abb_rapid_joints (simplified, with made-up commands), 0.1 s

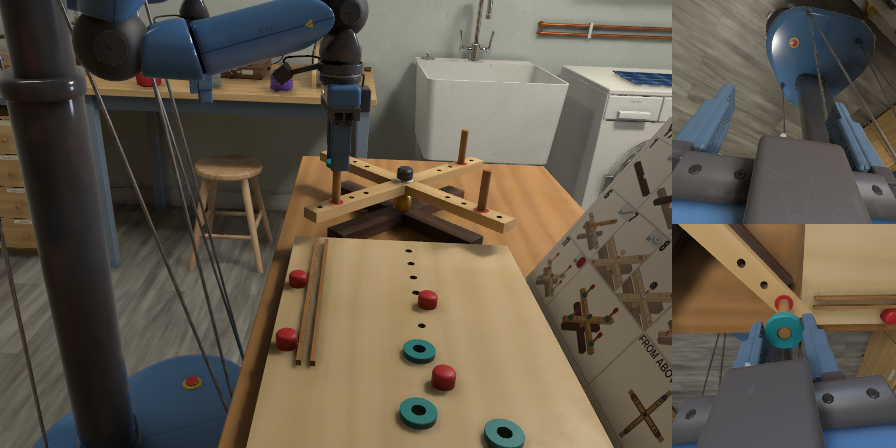R joints 7 -21 126 0 -104 8, 299 -241 154, 0 0 -100, -26 -97 0, 37. L joints -7 -46 141 0 -96 7, 165 205 176, 0 0 -100, 0 -100 0, 94. Torso joints 840. Base. Camera -48 -1035 438, 36 83 -42, 92 -39 3
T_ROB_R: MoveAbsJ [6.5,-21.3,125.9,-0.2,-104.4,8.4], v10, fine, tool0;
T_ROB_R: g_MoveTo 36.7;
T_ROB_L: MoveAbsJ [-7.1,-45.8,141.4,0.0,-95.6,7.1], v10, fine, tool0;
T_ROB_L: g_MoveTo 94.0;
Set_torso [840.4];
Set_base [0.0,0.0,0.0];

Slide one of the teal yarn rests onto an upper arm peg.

T_ROB_R: MoveAbsJ [6.6,-21.5,124.4,-0.1,-102.6,8.4], v60, fine, tool0;
T_ROB_R: g_MoveTo 0.0;
T_ROB_L: MoveAbsJ [-7.1,-45.7,141.3,0.0,-95.7,7.1], v10, fine, tool0;
Set_base [0.0,0.1,0.0];
